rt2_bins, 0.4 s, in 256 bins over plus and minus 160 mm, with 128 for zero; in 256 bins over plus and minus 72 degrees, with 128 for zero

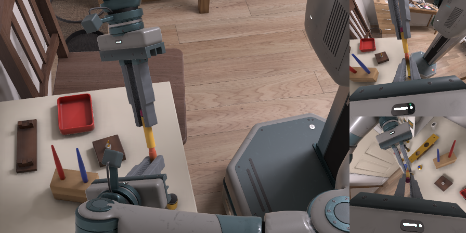R 593 202 1021, -4 63 -77, 58 -61 -53, 14. L 593 262 958, -44 -70 -56, -90 32 30, 13. Base. Camera 681 789 1787, -15 -60 -79, -97 24 0

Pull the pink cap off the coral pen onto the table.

0 129 99 156 126 132 123 255 128 128 128 128 128 128 255 128 128 128
